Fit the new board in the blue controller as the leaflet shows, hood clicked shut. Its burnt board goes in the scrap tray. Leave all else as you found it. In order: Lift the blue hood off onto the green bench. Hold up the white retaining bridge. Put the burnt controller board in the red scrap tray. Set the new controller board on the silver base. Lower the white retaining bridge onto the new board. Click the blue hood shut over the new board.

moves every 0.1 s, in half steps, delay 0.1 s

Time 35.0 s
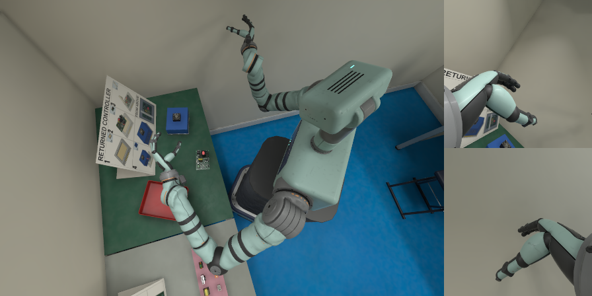C569 R517645442424488564564507577080t513490603i518589604m503590605e568715397 L459665323532500595591528470064t513500604i518423606m503423605e505700219

R416538460504464513500 L498480513479500481500t500497500i500502500m500502500
R415542468502464511500 L495486521475498479500t500492500i500504500m500503500
R413546472504462510500 L492496529474496478500t500502499i500498499m500499500
R413550475504462507500 L492508538472496479500m500499500
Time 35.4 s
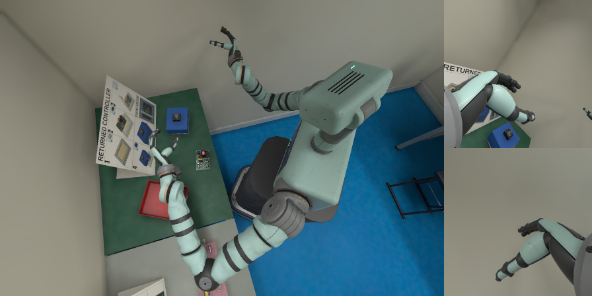C569 R497654434412479542541508591080t513490603i518589604m503590605e574716400 L457663327532511594594508467055t513493605i518426606m504425605e496682215

R414552476504464504500 L490518545469494482500t500504500i500498500m500499500
R417556476504464502500 L490526548467492485500
R419560478504464499500 L491530552466492488500
R424562478503464494500 L493534554466492488500
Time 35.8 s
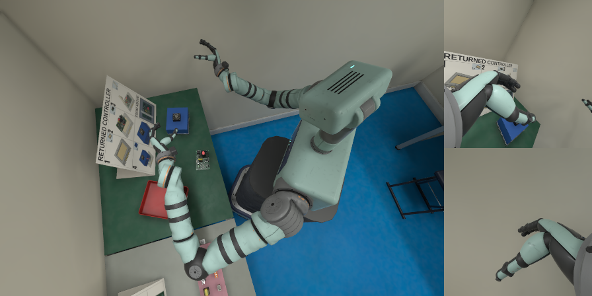C569 R477667428404477517516506599080t513490603i518589604m503590605e577715403 L454670338529530591596490472060t513497605i518424606m504424605e488678225

R427566478503464492500 L494540555466492490500
R434572477505466487500 L495544556466492493500
R443576471506466483500 L494546558465492495500
R454580466508468479500 L492548559463492496500
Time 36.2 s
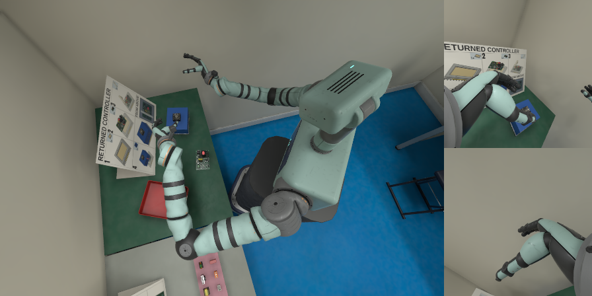C569 R462683422401485492491502600080t513490603i518589604m503590605e576713406 L453681350527550582596477482060t513497605i518424606m504424605e481675241

R466580464509472475500 L494552561465492497500
R480580458509476472500 L495554562466492499500
R493580452512480469500 L495558565465492500500
R506578448512484466500 L495564568465492503500
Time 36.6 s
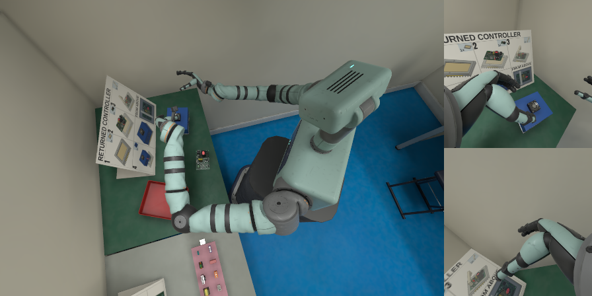C569 R457703412403506475474499597080t513490603i518589604m503590605e577711410 L451695364524570567596473494060t513497605i518424606m504424605e478672261

R517574443511490465500 L495568568466492507500
R527568441513498464500 L495572568470494512500
R536560442514502465500e502508493 L496572566473496515500
R537552443515506467500e501518477 L500564555477498522500
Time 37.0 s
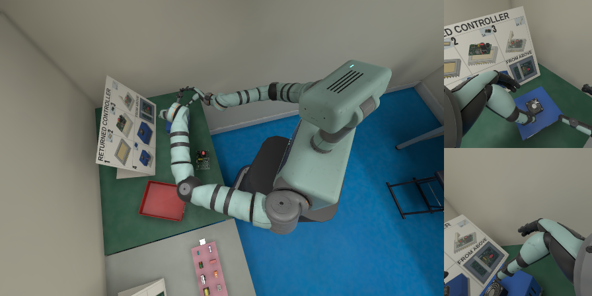C569 R462719400409533474472498596080t513490603i518589604m503590605e579711411 L449711378515586549598480504060t513497605i518424606m504424605e483672284

R537544446515512467500 L501552542484500526500
R534534452515516469500 L502532523491502522500
R530530459515516469500 L503514509495502515500
R524522464517518471500 L503504500498502510500
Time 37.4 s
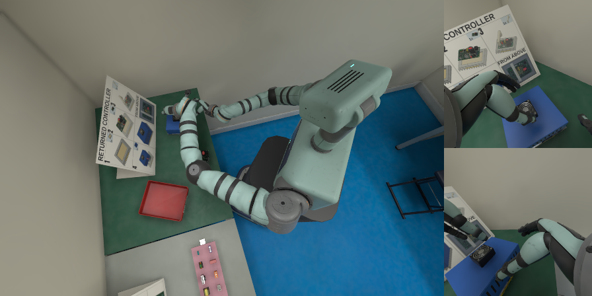C569 R470730391418556488481493598080t513490603i518589604m503590605e576714405 L448719385502591541600496504060t513497605i518424606m504424605e488674294

R519516471515520472500
R513512479515520472500
R508508485515518475500
R503502489512514481500
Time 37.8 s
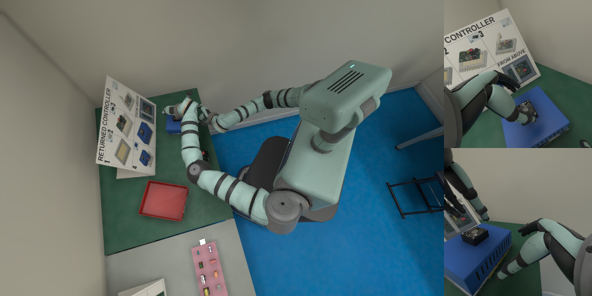C569 R473734386431572506492484598080t513490603i518589604m503590605e568713400 L448720385500591541600498504060t513497605i518424606m504424605e488674294

R502500493506510486500
R501496499503506494500
R501496499501502499500
hold
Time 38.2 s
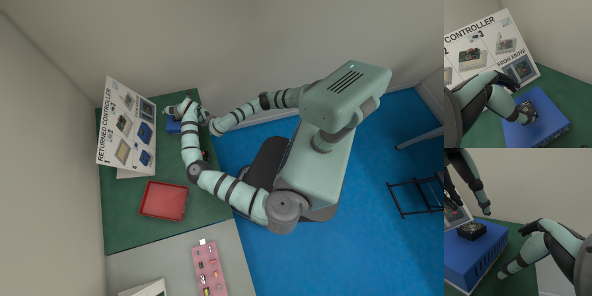C569 R474735386436576512496482598080t513490603i518589604m503590605e565712398 L448720385500591541600498504060t513497605i518424606m504424605e488674294

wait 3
R501494499 L503496497
hold
R501494499 L503494497
hold
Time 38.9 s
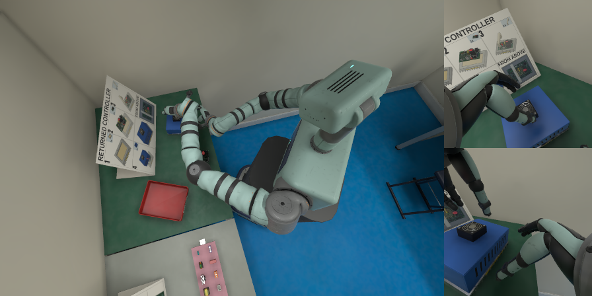C569 R473734386436576512496482598080t513490603i518589604m503590605e565712398 L448720384500591541600498504060t513497605i518424606m504424605e488674294

L503496497
hold
Rt504502501i500502499
Rt528520501i501511495m500507499
Rt548546491i503519490m500517496
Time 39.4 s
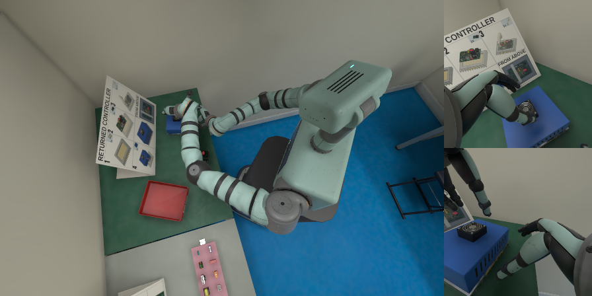C569 R473734386436576512496482598080t520493605i518591604m503591605e565712398 L448719384500591541600498504060t513497605i518424606m504424605e488674294

Rt545568474i504528480m500532486
Rt515576461m500530483
Rt489559466m500516490
Rm500508493
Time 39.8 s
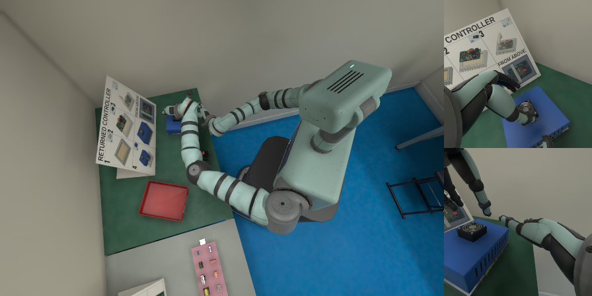C569 R473734386436576512496482598033t563574569i521616587m503624590e565712398 L448719384500591541600498504060t513497605i518424606m504424605e487674294

Rt490510495i500500499m500502498
Rt495496505i495483513m500484510
Rt494483510i493456521m500443515
Rt485472510i493436516m501417489
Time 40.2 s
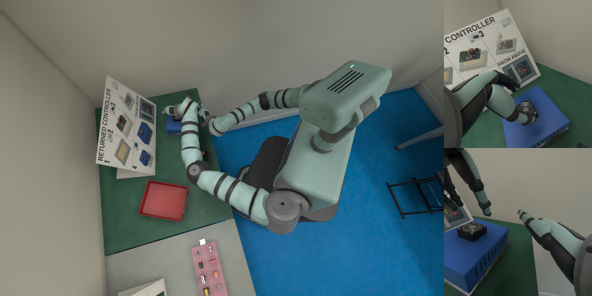C569 R473734386436576512496482598010t548580570i517599600m503605601e565712398 L448719384500591541600498504060t513497605i518424606m504424605e487674294

Rt476464502i498442506m502431466
Rt475467494i500464498m502465463
Rt483478494i501485497
Rt491490496m500498493
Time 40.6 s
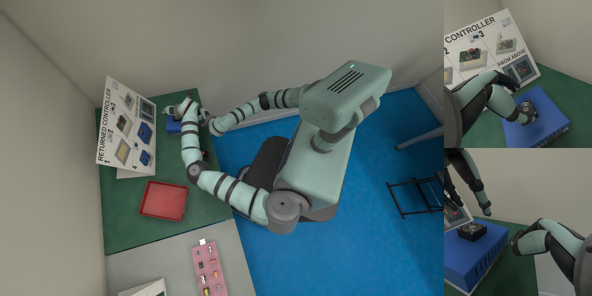C569 R473734386436576512496482598000t523542570i514544606m505537567e565712398 L448719384500591541600498504060t513497605i518424606m504424605e487674294

Rt497497499m500500495
R501504499t499498499i500497499 L503506497
R497516497t499499499 L503520494500500497500
R490526495t499499499 L503532494
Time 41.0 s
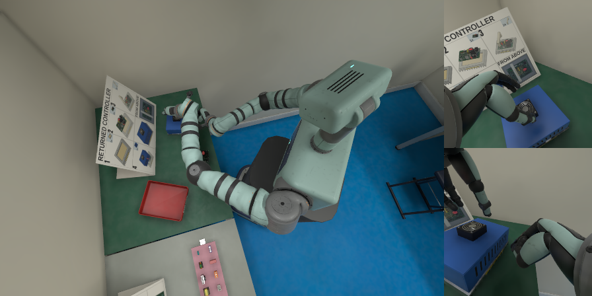C569 R473736386436576512496482598000t520538568i514541605m505537563e565713397 L449722384501591541600497504060t513497605i518424606m504424605e488675294

R482532495t498499500 L503540494500498500500
R478528494 L502538496
R476520495501500499500 L503530497500500500500e508508509
R483512497 L503520497e504502507
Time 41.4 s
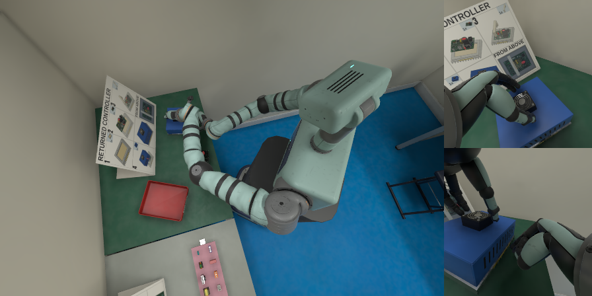C569 R468743385436576512496481598000t518537568i514540605m505537563e562713392 L449730384501591541600497504060t513497605i518424606m504424605e490679294

R494504497
hold
hold
L503502500
L503504500m499500501
